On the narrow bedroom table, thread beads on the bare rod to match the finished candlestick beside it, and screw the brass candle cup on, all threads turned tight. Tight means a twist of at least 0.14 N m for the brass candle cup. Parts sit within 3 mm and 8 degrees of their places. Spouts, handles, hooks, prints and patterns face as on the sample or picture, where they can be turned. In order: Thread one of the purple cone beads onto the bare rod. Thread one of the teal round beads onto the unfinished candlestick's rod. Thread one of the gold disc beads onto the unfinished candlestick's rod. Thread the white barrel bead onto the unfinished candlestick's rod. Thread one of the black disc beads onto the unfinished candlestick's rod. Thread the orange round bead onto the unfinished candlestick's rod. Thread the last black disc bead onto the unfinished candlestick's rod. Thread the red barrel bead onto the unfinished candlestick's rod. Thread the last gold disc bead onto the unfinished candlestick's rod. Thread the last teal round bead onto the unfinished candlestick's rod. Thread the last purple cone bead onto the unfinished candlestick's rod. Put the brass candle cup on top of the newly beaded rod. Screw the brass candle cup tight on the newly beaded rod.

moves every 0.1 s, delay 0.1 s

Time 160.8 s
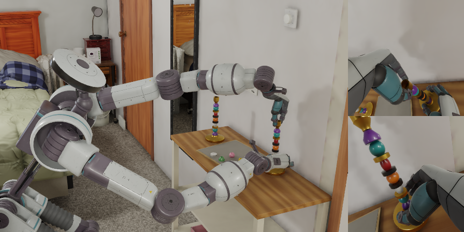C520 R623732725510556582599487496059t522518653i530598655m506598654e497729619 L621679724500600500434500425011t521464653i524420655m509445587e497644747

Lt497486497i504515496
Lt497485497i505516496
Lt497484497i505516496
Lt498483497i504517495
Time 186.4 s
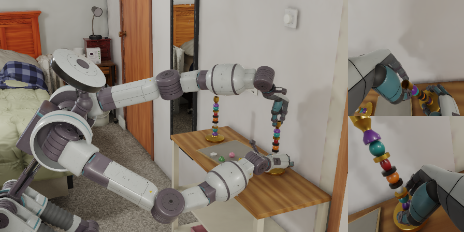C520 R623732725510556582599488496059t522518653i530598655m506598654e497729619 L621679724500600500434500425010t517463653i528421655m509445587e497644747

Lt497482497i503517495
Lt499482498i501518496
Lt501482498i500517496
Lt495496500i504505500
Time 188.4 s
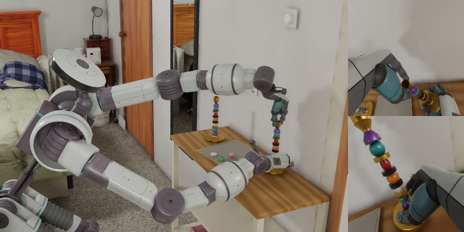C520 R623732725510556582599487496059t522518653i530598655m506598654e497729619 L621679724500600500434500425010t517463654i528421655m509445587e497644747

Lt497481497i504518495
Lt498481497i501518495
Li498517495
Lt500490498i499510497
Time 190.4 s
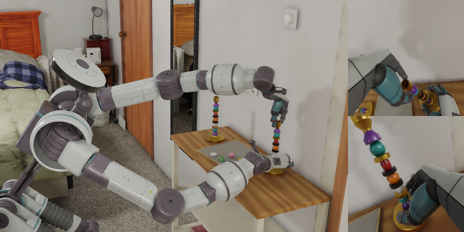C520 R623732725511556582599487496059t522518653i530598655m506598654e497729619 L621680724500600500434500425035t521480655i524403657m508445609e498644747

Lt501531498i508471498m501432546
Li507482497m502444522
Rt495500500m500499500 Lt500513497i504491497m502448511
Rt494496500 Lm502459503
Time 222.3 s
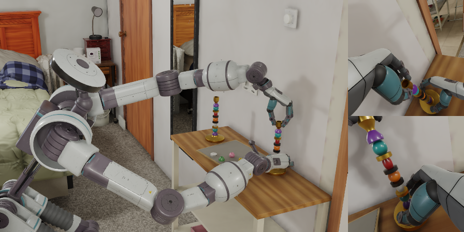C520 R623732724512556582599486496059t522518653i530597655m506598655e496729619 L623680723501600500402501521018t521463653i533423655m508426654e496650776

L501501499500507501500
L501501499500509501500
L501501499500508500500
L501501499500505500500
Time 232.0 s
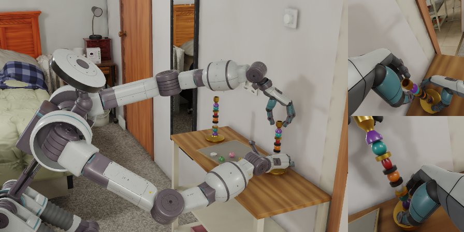C520 R624732724512556582599486495060t522518653i530597655m506598654e496729619 L623680724501600501403501523037t521471653i534414655m509413654e496650776

L497468494498497500500t500506500i500494500m500494500
R499508502m499495500 L493473495497490499500t500508500i500492500m500492500
R499498498m499494500 L489482497496485499500t500510500i500490500m500490500
R499486490 L486494497495483499500t501511500i500490500m500490500e491488523
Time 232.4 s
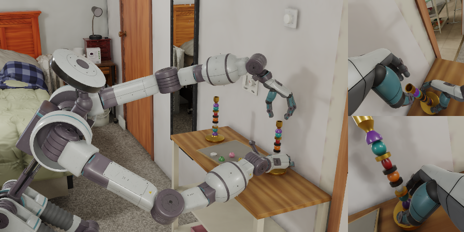C520 R624731724512556582599486495059t520518653i530597655m505598655e497729618 L620667722502600497401502513056t521480653i534404655m509404655e494644777

R498480472 L484499495494483498500t501511500i500490500m500490500
R494479455501500501500t502500501m500502500 L483498494494483498500t500509500i500491500m500491500
R482485449502500503500t504500501m501504500e485498456 L482497493495483498500
R470488454503500505500m501504500 L483498492495482499500
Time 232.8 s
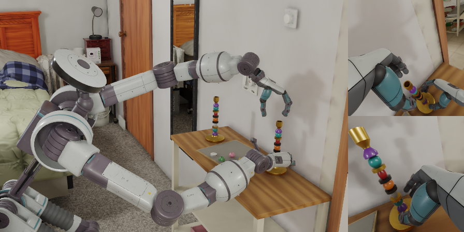C520 R622725711511556582599488495057t518519653i530597655m505594655e494727606 L614667720506599490401505491078t521491653i534393655m509393655e491641786

R460490462504500507500t502500500 L483499494495482499500
R457492468504499508500 L483499495495482499500
R462495476504499507500 L483498495495483499500
R472496483503499505500 L483498494495483499500
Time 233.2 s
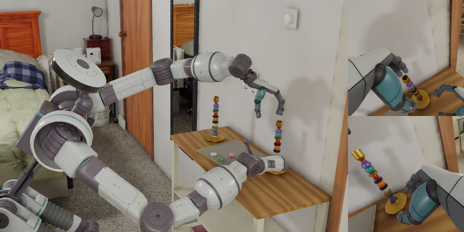C520 R606720696506553585600497494058t521519654i530597655m506597655e483730588 L607666717512598485406506465080t521492653i534392655m509391655e489638789

R485499492 L484499493495482499500e496491500
R495500497 L484499493495482499500e497491498
L484499493495483499500e498492497
L483499494495483498500e498493498
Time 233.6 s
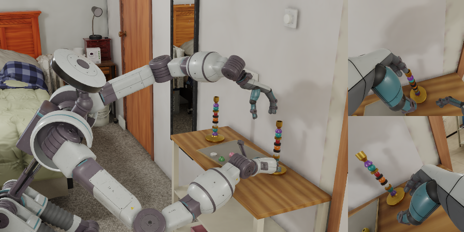C520 R600720692504551586600500495058t521519654i530597655m506597655e481730585 L601665714518597481419504442080t521492653i534392655m509391655e487635790

L483498494495483498500e500494495
L484498493495483499500e500494493
L487499494496486500500
L491499496498490500500
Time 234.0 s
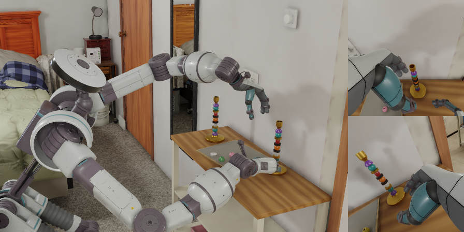C520 R600720692504551586600500495058t521519654i530597655m506597655e481730585 L594665711526594479435501424080t521492653i534392655m509391655e487632788

L495500499499495500500
hold
hold
hold
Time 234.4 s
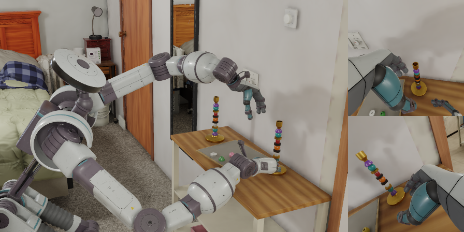C520 R600720692504551586600500495058t521519654i530597655m506597655e481730585 L592664711528594480440500420080t521492653i534392655m509391655e487632787

hold
hold
L500499499
L499499498
hold
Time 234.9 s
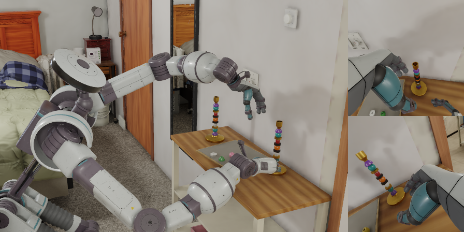C520 R600720692504551586600500495058t521519654i530597655m506597655e481730585 L592664711528594480440500420080t521492653i534392655m509391655e487632787

hold
hold
hold
hold
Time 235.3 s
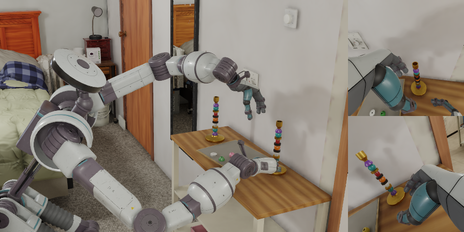C520 R600720692504551586600500495058t521519654i530597655m506597655e481730585 L592664710528594480440500420080t521492653i534392655m509391655e487632787

hold
hold
hold
hold
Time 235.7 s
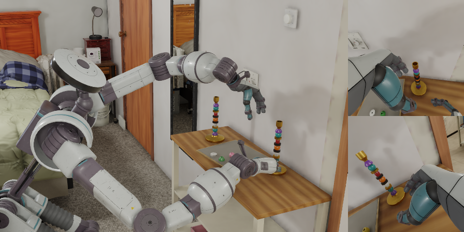C520 R600720692504551586600500495058t521519654i530597655m506597655e481730585 L592664710528594480440500420080t521492653i534392655m509391655e487632787

done
